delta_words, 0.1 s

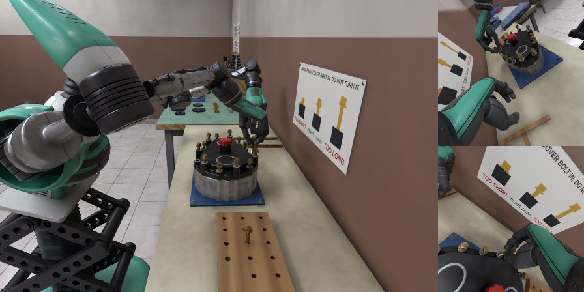R 103 286 742, 5 100 -1, 100 -5 3, 3, tips 15 38 125, 23 56 125, 6 56 125, -10 40 64, -21 40 58. L 124 311 993, -1 100 2, -3 -2 100, 30, tips 15 -24 124, 24 -69 125, 6 -69 125, -10 -40 66, -21 -39 60. Base. Camera 429, 0 38 92, 100 -1 0

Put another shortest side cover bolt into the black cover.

R down 10 close 1t500500500i500500500m500499500r500500500l500500500 L right 0 open 1t500500500i500500500m500500500r500500500l500500500 B500500500
